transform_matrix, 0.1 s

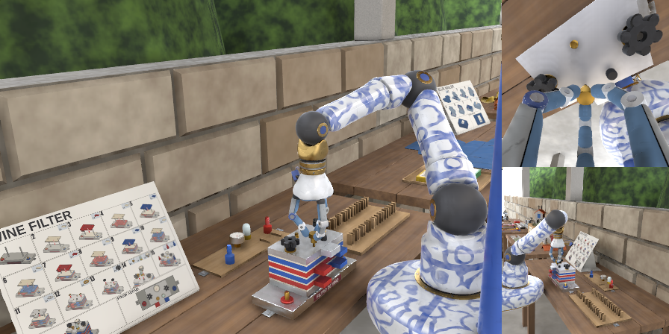R 349 115 162, 1 0 -100, -86 -50 -1, 18, tips 0 -16 146, 14 8 146, -16 9 146. Base. Camera -229 998 630, 63 -73 -28, -77 -64 -5
matrix: 0.502 -0.865 0.006 0.349 -0.865 -0.502 0.002 0.115 0.002 -0.006 -1.000 0.162; gripper: 0.018; thumb: 0.000 -0.016 0.146; index: 0.014 0.008 0.146; middle: -0.016 0.009 0.146
base: 0.000 0.000 0.000

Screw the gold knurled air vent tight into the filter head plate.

matrix: 0.502 -0.865 0.006 0.349 -0.865 -0.502 0.002 0.115 0.001 -0.006 -1.000 0.155; gripper: 0.004; thumb: 0.000 0.002 0.136; index: -0.008 -0.005 0.131; middle: 0.007 -0.004 0.131
